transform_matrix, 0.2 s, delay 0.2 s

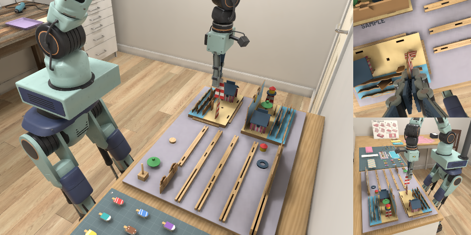R 447 262 180, 0 0 -100, 0 -100 0, 2. Base. Camera 718 -564 662, -37 71 -60, 88 47 1
matrix: 1.000 0.002 0.003 0.447 0.002 -1.000 0.000 0.262 0.003 0.000 -1.000 0.180; gripper: 0.002
base: 0.000 0.000 0.000

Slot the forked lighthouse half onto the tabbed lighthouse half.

matrix: 1.000 0.006 0.003 0.446 0.006 -1.000 0.000 0.261 0.003 0.000 -1.000 0.172; gripper: 0.000
